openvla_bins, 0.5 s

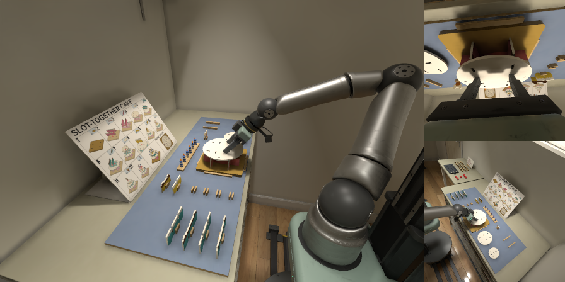R 69 20 818, -59 60 54, -26 49 -83, 64. Base. Camera 518, -3 -86 -50

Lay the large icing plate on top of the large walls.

128 131 127 128 128 128 132 128 128 128
